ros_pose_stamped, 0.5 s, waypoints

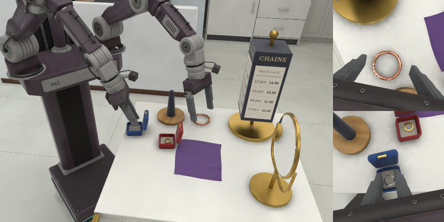R 496 42 54, 22 31 -93, 82 -57 0, 25. L 593 285 42, 27 5 -96, 17 -99 0, 96. Camera 1182 -358 660, -64 51 -58, 61 79 2
right_pose: {position: {x: 0.4957, y: 0.0422, z: 0.0543}, orientation: {x: -0.870, y: -0.453, z: -0.171, w: 0.089}}
right_gripper: {position: 0.0251}
left_pose: {position: {x: 0.5930, y: 0.2851, z: 0.0422}, orientation: {x: -0.987, y: -0.084, z: -0.137, w: 0.013}}
left_gripper: {position: 0.0960}

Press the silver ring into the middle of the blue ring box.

right_pose: {position: {x: 0.4961, y: 0.0425, z: 0.0413}, orientation: {x: -0.871, y: -0.453, z: -0.170, w: 0.089}}
right_gripper: {position: 0.0401}
left_pose: {position: {x: 0.5933, y: 0.2852, z: 0.0420}, orientation: {x: -0.987, y: -0.084, z: -0.137, w: 0.013}}
